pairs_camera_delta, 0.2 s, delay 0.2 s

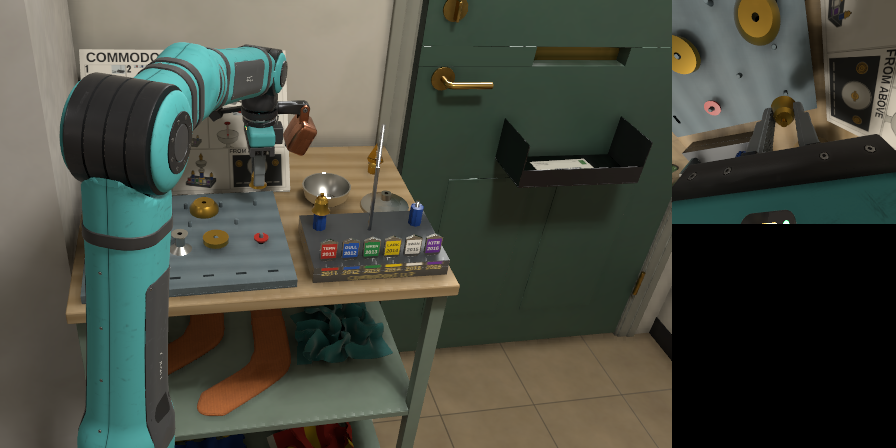R -157 -97 1392, -9 82 57, -21 -57 79, 26. Camera 1590, 8 -82 -57

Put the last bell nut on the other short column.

position x=+103 y=-51 z=-12 rotation rx=+0.3 ry=-1.7 rz=-0.9 grip=-26
